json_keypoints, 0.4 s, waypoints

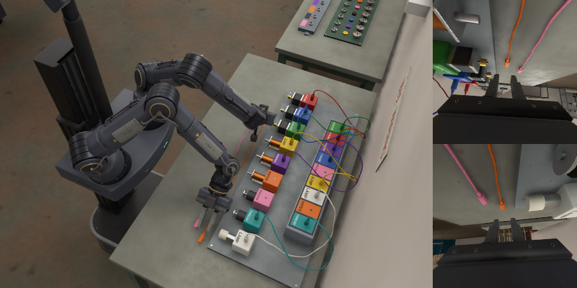R 488 -195 67, -1 -75 -66, 100 -3 2, 25. L 492 365 69, 0 74 -67, -100 -2 -2, 25. Base. Camera 762 -675 1262, -26 54 -80, 90 43 0
{"right": {"points": [489.5, -105.6, 147.1, 465.9, -194.6, 66.9, 511.1, -195.8, 67.7]}, "left": {"points": [492.3, 275.9, 149.7, 469.6, 364.7, 69.0, 514.8, 365.5, 69.9]}, "base": [0.0, 0.0, 0.000]}

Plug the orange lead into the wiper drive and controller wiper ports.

{"right": {"points": [487.1, -104.8, 139.3, 463.6, -196.7, 62.4, 508.8, -197.3, 62.7]}, "left": {"points": [485.4, 283.3, 140.1, 463.3, 375.5, 63.1, 508.5, 375.2, 63.1]}, "base": [-0.1, -0.9, 0.000]}
